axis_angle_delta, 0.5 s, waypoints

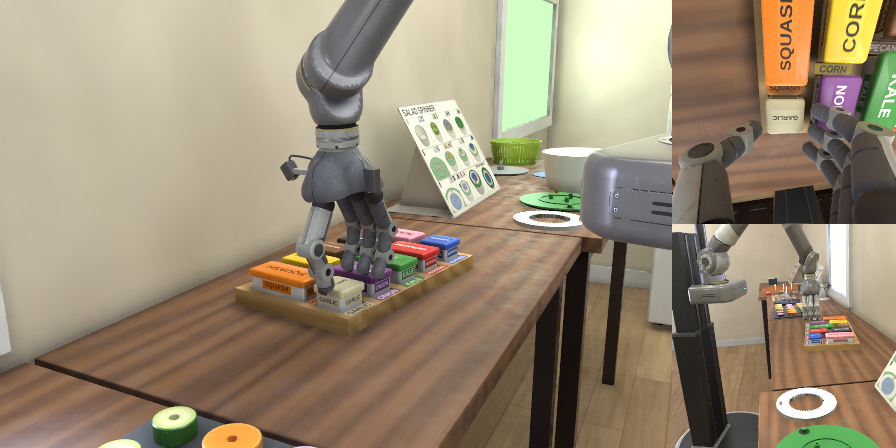R 497 139 943, 1 -5 -100, 6 -100 6, 62, tips 0 -42 176, 30 43 179, 0 43 178, -30 39 178. Base. Camera -97 770 1220, 68 -70 -24, -72 -69 -2

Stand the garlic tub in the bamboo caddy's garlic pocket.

position: -2.3 -0.6 8.7; rotation: 0.74 0.67 -0.09 0.1; gripper: 8.8; thumb: 0.0 -1.5 0.0; index: 0.0 1.1 -0.1; middle: 0.0 1.1 0.0; ring: 0.0 1.6 0.0
base: 0.0 0.0 0.1
